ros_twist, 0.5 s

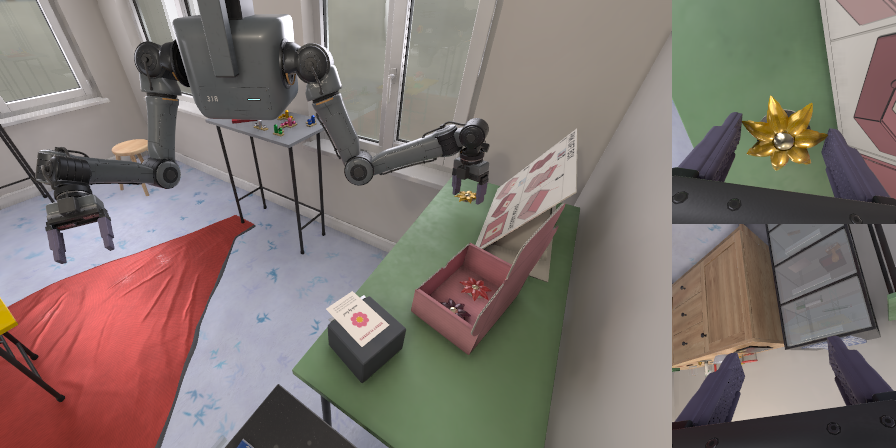R 593 -193 962, 69 46 -56, -56 83 0, 82. L 122 751 870, 3 15 -99, 75 65 12, 79. Base. Camera 1020 437 1420, -78 -11 -62, -13 99 -2

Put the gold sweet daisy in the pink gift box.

right_twist: {linear: {x: 0.000, y: 0.000, z: 0.000}, angular: {x: 0.00, y: 0.00, z: 0.00}}
right_gripper: {position: 0.082}
left_twist: {linear: {x: 0.151, y: -0.029, z: 0.072}, angular: {x: 0.10, y: -0.10, z: 0.09}}
left_gripper: {position: 0.076}
cmd_vel: {linear: {x: 0.000, y: 0.000}, angular: {z: 0.000}}
